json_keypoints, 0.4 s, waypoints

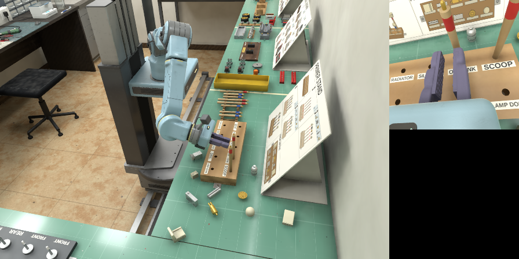R 463 -576 93, 96 -1 -28, -1 -100 0, 14. Base. Camera 588 -1319 743, -23 76 -61, 97 24 -7
{"arm": {"points": [348.1, -575.4, 126.1, 463.4, -559.4, 92.6, 463.2, -593.0, 92.5]}, "base": [0.0, 0.0, 0.000]}

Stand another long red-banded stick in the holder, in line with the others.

{"arm": {"points": [371.2, -457.9, 203.8, 458.8, -440.1, 122.0, 459.2, -473.7, 122.1]}}
